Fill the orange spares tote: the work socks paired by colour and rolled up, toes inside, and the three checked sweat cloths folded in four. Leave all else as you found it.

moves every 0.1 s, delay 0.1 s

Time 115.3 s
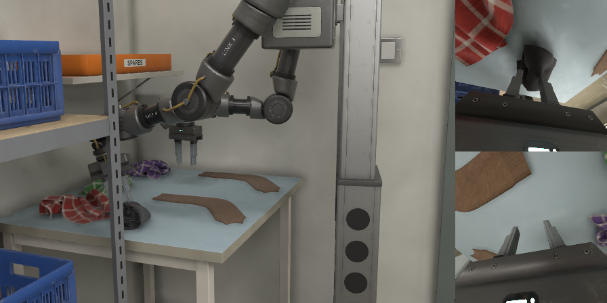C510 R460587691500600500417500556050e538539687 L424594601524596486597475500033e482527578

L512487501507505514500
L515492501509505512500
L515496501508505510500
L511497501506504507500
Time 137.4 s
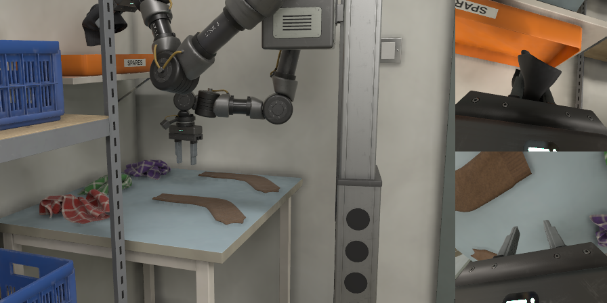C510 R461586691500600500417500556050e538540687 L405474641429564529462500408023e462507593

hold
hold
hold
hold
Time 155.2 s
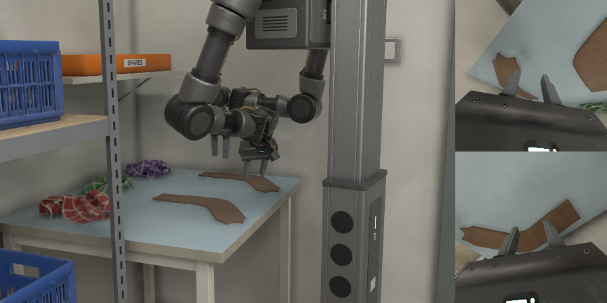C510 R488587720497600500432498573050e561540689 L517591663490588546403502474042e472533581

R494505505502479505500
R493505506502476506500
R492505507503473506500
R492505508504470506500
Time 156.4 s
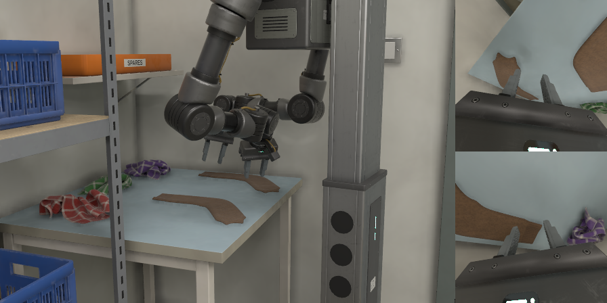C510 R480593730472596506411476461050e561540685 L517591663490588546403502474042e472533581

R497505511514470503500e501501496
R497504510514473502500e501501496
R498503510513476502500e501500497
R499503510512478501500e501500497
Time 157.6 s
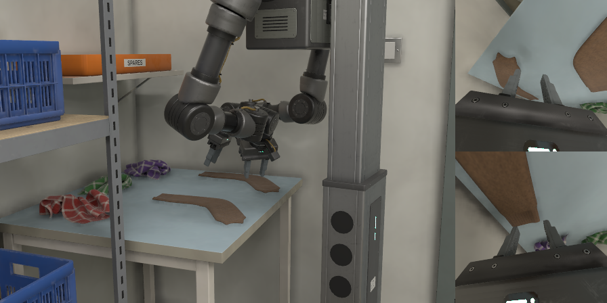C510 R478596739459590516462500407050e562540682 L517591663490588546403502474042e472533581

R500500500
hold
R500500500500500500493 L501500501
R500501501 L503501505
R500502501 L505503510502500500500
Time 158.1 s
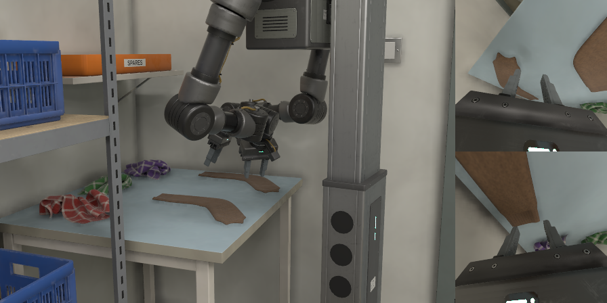C510 R478597739459590516462500407043e562540682 L517592663490588546403502474042e473533581

R500503502500500500495 L508505517503501501500
R499504502 L511506523504501502500
R499505502 L513507526504502502500
R499505501 L513507526504502502500
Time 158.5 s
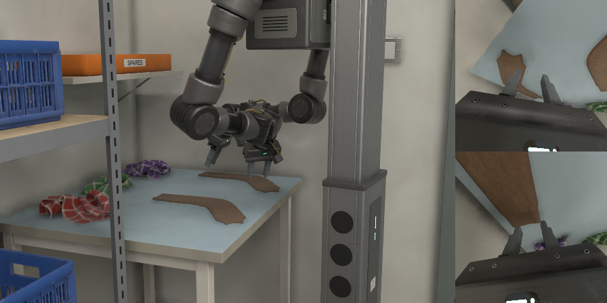C510 R478598739459590516462500407038e562540683 L521594671489586550403502475042e476534589

R500504501 L513508525504502502500
R500505501 L513508525504502502500
R500507502 L512510524504501502500
R500508502 L511513522
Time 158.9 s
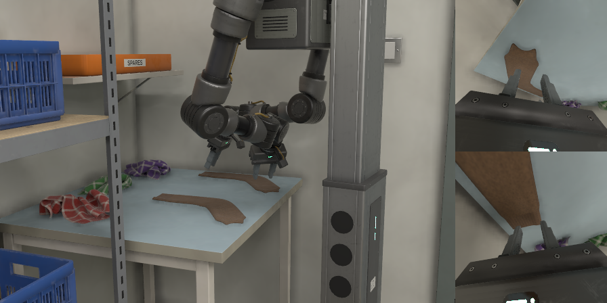C510 R478600740459590516462500407038e561540683 L526597681487583555403500478042e483534596

R500510502 L510516520
R501512501 L508518517
R500513500 L505518511
R500513500 L502515505
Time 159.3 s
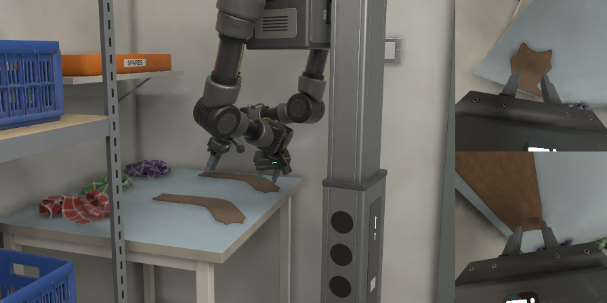C510 R478605740459590516462500407038e560540684 L529604688487582556403500477042e491535601

R500510500 L499510501
R500506500 L500506500
hold
hold
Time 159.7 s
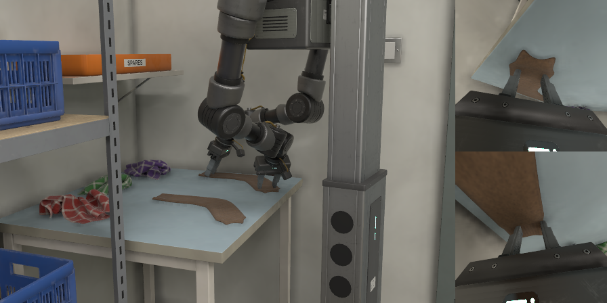C510 R478607740459590517462500407038e560540685 L529607688487582556403500477042e492536601

L500501500500501500500
hold
hold
R500502500500500500497 L499500500500500500497
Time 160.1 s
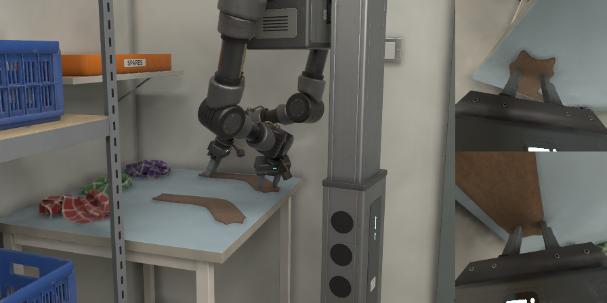C510 R478607740459590517462500407038e560540685 L529607688488582556402500478042e492536601

hold
R500502500500500500497
R501502500500500500497 L500501500500500500497
R501502499499500499497
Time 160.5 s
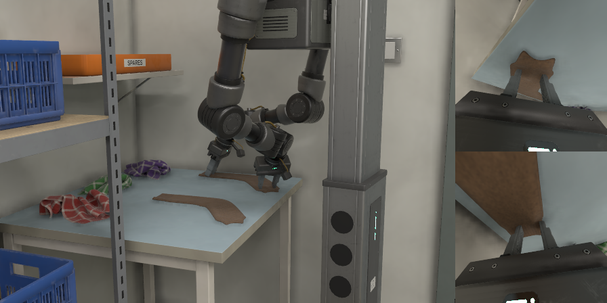C510 R478607741459590517462500407032e560540685 L529607688487582556402500478036e492536601

R501502499499500499497 L500500500500500500497
R500502499499500500497
R500502500500500500497 L500501500500500500497
R500502500500500500497
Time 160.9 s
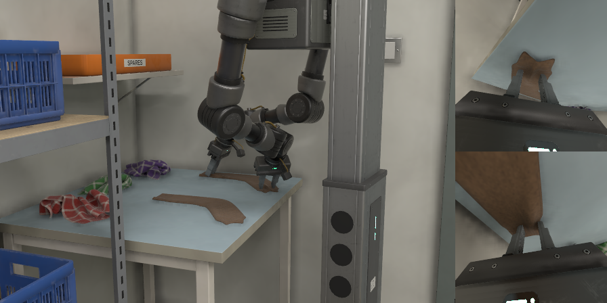C510 R478607741459590517462500407027e560540685 L529607688487582556402500478030e492536601

R500502499500500500497 L500500500500500500497
R500502499499500500497
R500502499499500499497 L500501501500500500497
R500502500499500499497
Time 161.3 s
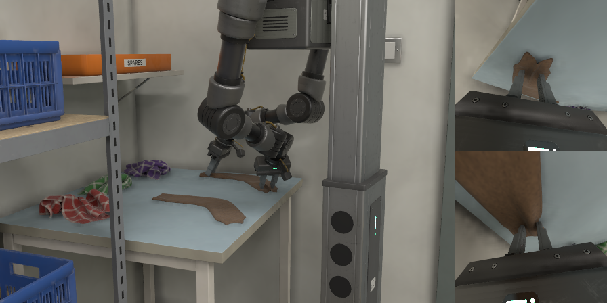C510 R478607741459590517462500408021e560540685 L529607688487582556402500478024e492536601

R500502500500500500497 L500500500500500500497
R501502500500500500497
R501502499500500500497 L499501500500500500497
R500502499499500500497
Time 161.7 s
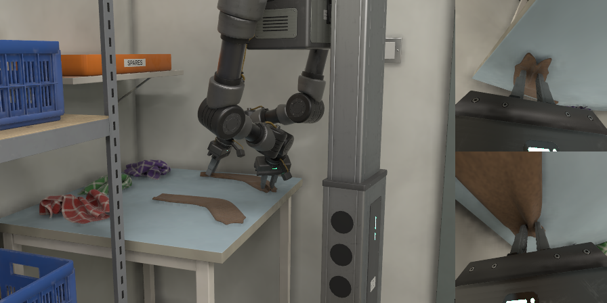C510 R478607741459590517462500408016e560540685 L529607688487582556402500478019e492536600

R500502499499500500497 L500500500500500500497
R500502499500500499497
R500502499500500499497 L500501501499500500497
R501502500500500500497
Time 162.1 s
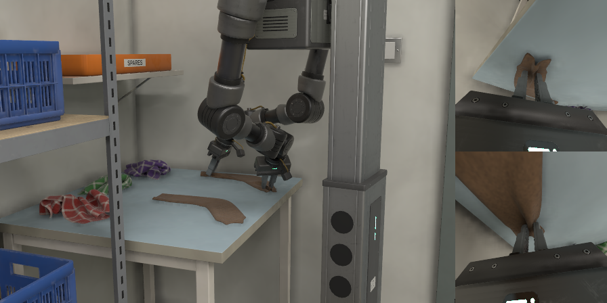C510 R478607740459590517462500408011e560540685 L529607688487582556402500478013e492536600

L500500500500500500497
R501502500499500500497
R500502499 L500501500500500500497
hold
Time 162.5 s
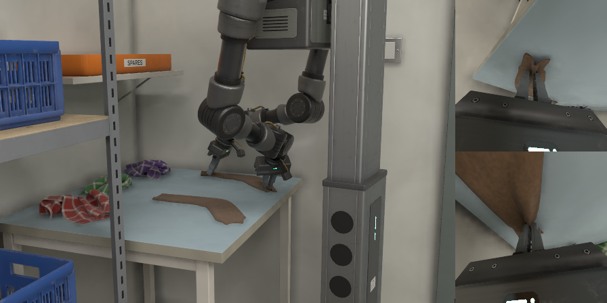C510 R478607741459590517462500408004e560540685 L529607688487582556402500478005e492536601

L500500501500500500497
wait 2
L499501500
hold
L499501500500500500506
hold
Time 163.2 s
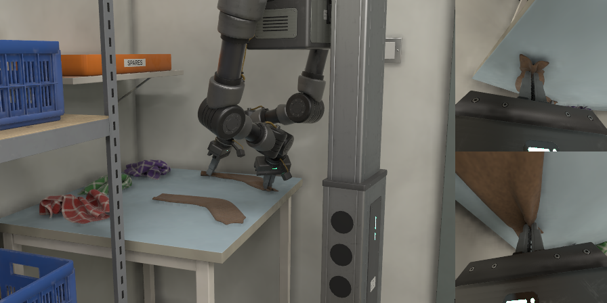C510 R478607741459590517462500408004e560540685 L529607688487582556402500478003e492536601

hold
L500500500500500500506
hold
hold
R500502500500500499497 L500501500499500499504e504502497
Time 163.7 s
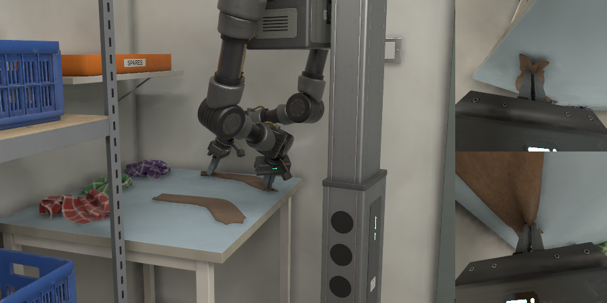C510 R478607741459590517462500408004e560540685 L529607688487582556402500478004e492536601

Le515506489
L500500500500499500500e526509481
R501502499500500500504 Le533510479
Le535508480
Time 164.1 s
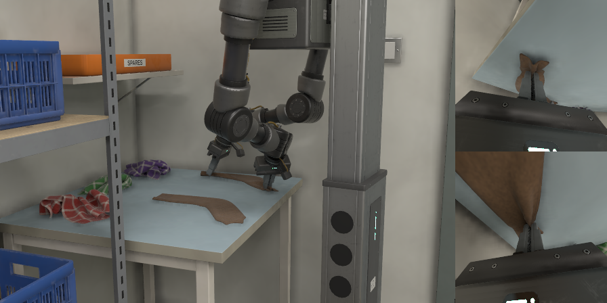C510 R478607741460590517462500408003e560540685 L529607688488582556402500478004e497538597

L499501500e536506482
Le538504484
Le540502486
Le541499489
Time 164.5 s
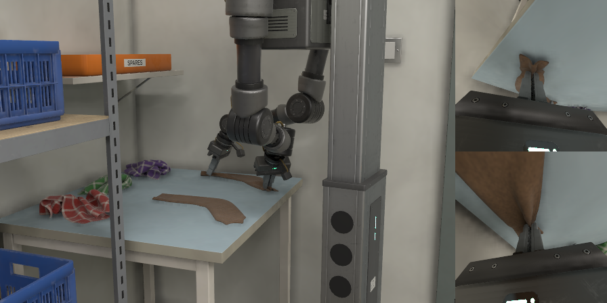C510 R478607741459590517462500408003e560540685 L529607688488582556402500478004e510540589

Le541497492
R499496498 L499495498e531497492
R498488495 L498487495e515499490
R496476491 L496476492
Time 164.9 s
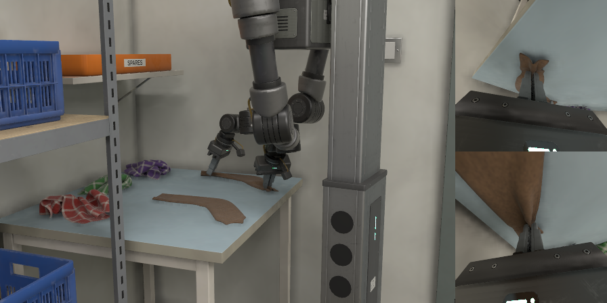C510 R478605740459590517462500408003e561540684 L529605688487582556402500478004e526540584

R495467488 L495467489
R494462485 L494462485
R493462482 L493462482
R490466478 L491467478
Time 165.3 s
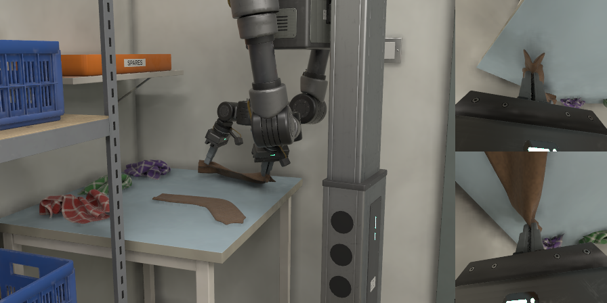C510 R476592734460590517462500408003e563540682 L527591682487582556402500478004e524540578

R488471472 L489471473
R486475469 L487475468
R486476467 L486476467
R486482464 L486482465e486500473
